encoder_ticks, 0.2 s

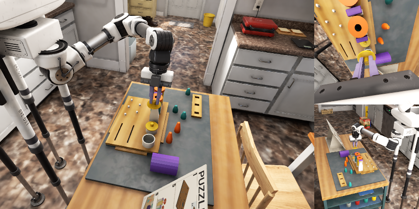R joints -56 109 74 109 60 88 33, 673 -64 205, -1 -20 -98, 100 -1 0, 14. Torso joints 652. Base. Camera 748 -619 672, -9 75 -66, 98 17 7
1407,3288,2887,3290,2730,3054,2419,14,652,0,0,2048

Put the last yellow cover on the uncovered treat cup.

1466,3286,2927,3308,2756,3004,2364,0,653,0,0,2048
